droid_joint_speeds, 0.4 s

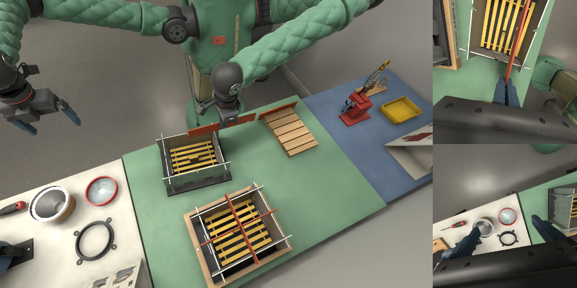R joints 1 110 12 97 112 -99 11, 601 -692 298, 0 0 -100, 0 100 0, 110. L joints 125 8 -109 94 -56 76 -12, 672 -195 208, -1 0 -100, -100 -3 1, 3. Torso joints 453. Camera 1060 -351 810, -46 16 -87, 29 96 2

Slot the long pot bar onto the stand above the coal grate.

[0.00, 0.00, 0.00, 0.00, 0.00, 0.00, 0.00, 0.00, -0.10, -0.38, 0.09, -0.52, 0.02, 0.13, -0.13, 1.00, -0.001]
